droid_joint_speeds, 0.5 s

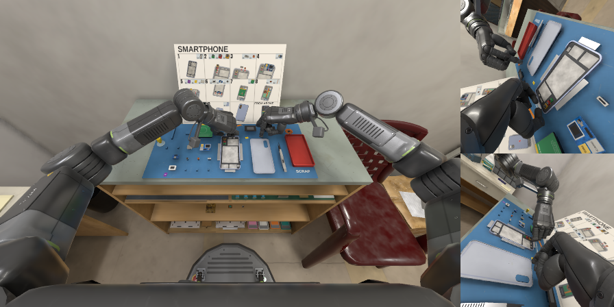R joints 65 49 -64 93 112 -51 -48, 505 -119 66, 9 33 -94, 24 91 34, 0, tips 21 45 80, 17 48 125, 6 44 75, -10 40 66, -23 39 60. L joints 67 27 -66 92 69 -60 -42, 538 19 31, 42 4 -91, 1 100 5, 2, tips 18 -35 106, 19 -60 108, 6 -43 74, -10 -40 66, -21 -39 60. Torso joints 291. Base. Head 0 50. Camera 90 -1 494, 61 0 -79, 0 -100 0

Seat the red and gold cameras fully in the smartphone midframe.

[0.00, 0.00, 0.00, 0.00, 0.00, 0.00, 0.00, 1.00, 0.000, 0.000, 0.000, 0.000, 0.000, 0.000, 0.000, 0.000, 0.000, 0.000, 0.000, 0.000, 0.000, 0.000, 0.000, 0.01, 0.03, 0.01, 0.10, -0.02, -0.04, 0.07, 0.98, 0.000, 0.000, 0.000, 0.000, 0.000, 0.000, 0.000, 0.000, 0.000, 0.000, 0.000, 0.000, 0.000, 0.000, 0.000, 0.000, 0.000, 0.000, 0.000, 0.00, 0.00]
